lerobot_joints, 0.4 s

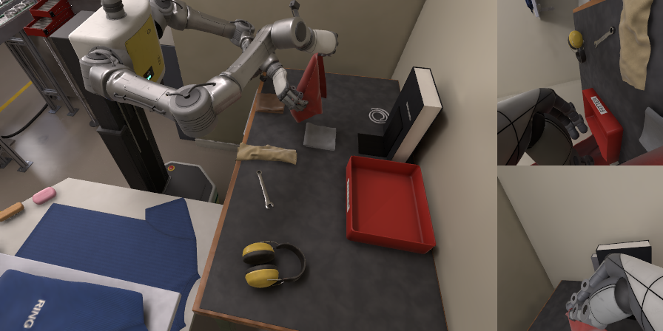R joints 86 45 -63 95 71 -44 91, 753 50 1313, -4 77 -64, 100 5 0, 0, tips 18 45 135, 27 51 135, 7 54 137, -11 49 130. L joints 55 39 -61 110 19 -43 -19, 722 -7 1108, 88 -3 -47, 4 100 0, 32, tips 15 -26 134, 25 -75 135, 6 -75 135, -11 -75 131. Torso joints 804. Base. Camera 689 -902 1820, -12 61 -78, 98 19 -1
{"right_j1.pos": 85.9, "right_j2.pos": 45.5, "right_j3.pos": -62.5, "right_j4.pos": 95.3, "right_j5.pos": 71.1, "right_j6.pos": -44.4, "right_j7.pos": 91.2, "right_grip.pos": 0, "right_thumb_x.pos": 17.5, "right_thumb_y.pos": 44.9, "right_thumb_z.pos": 135.2, "right_index_x.pos": 27.4, "right_index_y.pos": 50.8, "right_index_z.pos": 134.6, "right_middle_x.pos": 7.3, "right_middle_y.pos": 54.3, "right_middle_z.pos": 137.3, "right_ring_x.pos": -11.5, "right_ring_y.pos": 48.8, "right_ring_z.pos": 130.3, "left_j1.pos": 55.4, "left_j2.pos": 38.8, "left_j3.pos": -60.9, "left_j4.pos": 110.2, "left_j5.pos": 18.8, "left_j6.pos": -42.8, "left_j7.pos": -19.1, "left_grip.pos": 31, "left_thumb_x.pos": 14.6, "left_thumb_y.pos": -26.4, "left_thumb_z.pos": 133.9, "left_index_x.pos": 24.8, "left_index_y.pos": -74.9, "left_index_z.pos": 135.2, "left_middle_x.pos": 6.4, "left_middle_y.pos": -74.7, "left_middle_z.pos": 135.2, "left_ring_x.pos": -11.1, "left_ring_y.pos": -75.2, "left_ring_z.pos": 131.2, "t1.pos": 803.8, "forward.pos": 0.0, "left.pos": 0.0, "turn_left.pos": 0.0}

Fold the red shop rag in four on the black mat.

{"right_j1.pos": 85.9, "right_j2.pos": 45.5, "right_j3.pos": -62.5, "right_j4.pos": 95.3, "right_j5.pos": 71.2, "right_j6.pos": -44.4, "right_j7.pos": 91.2, "right_grip.pos": 0, "right_thumb_x.pos": 20.5, "right_thumb_y.pos": 70.9, "right_thumb_z.pos": 124.3, "right_index_x.pos": 20.9, "right_index_y.pos": 38.3, "right_index_z.pos": 129.5, "right_middle_x.pos": 6.0, "right_middle_y.pos": 43.5, "right_middle_z.pos": 131.9, "right_ring_x.pos": -11.5, "right_ring_y.pos": 48.4, "right_ring_z.pos": 129.4, "left_j1.pos": 55.4, "left_j2.pos": 38.7, "left_j3.pos": -61.0, "left_j4.pos": 109.9, "left_j5.pos": 18.7, "left_j6.pos": -42.5, "left_j7.pos": -19.2, "left_grip.pos": 24, "left_thumb_x.pos": 15.6, "left_thumb_y.pos": -30.4, "left_thumb_z.pos": 133.9, "left_index_x.pos": 24.8, "left_index_y.pos": -70.9, "left_index_z.pos": 135.2, "left_middle_x.pos": 6.5, "left_middle_y.pos": -69.7, "left_middle_z.pos": 135.2, "left_ring_x.pos": -11.1, "left_ring_y.pos": -70.2, "left_ring_z.pos": 131.2, "t1.pos": 803.8, "forward.pos": -0.1, "left.pos": 0.0, "turn_left.pos": 0.0}
